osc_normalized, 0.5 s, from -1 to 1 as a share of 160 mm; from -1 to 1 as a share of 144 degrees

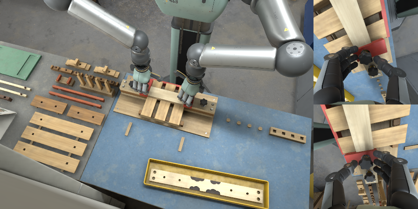R 369 -121 102, -1 0 -100, 99 -12 -1, 39, tips 0 -29 145, 23 27 146, 0 27 147, -23 26 146. L 371 97 103, 1 1 -100, -90 44 0, 38, tips 0 29 145, 23 -27 146, 0 -27 147, -23 -27 146. Base. Camera 898 126 1064, -42 -15 -90, -29 96 -3

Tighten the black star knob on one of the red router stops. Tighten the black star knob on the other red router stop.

[0.001, 0.001, 0.002, 0.000, 0.000, -0.020, 0.54, 0.000, 0.031, -0.002, 0.000, -0.033, 0.000, 0.000, -0.031, -0.001, 0.000, -0.022, 0.000, 0.002, 0.004, -0.002, 0.000, 0.001, -0.022, 0.54, 0.000, -0.027, -0.001, 0.000, 0.031, -0.001, 0.000, 0.033, 0.000, 0.000, 0.022, 0.000, 0.000, 0.000, 0.000]
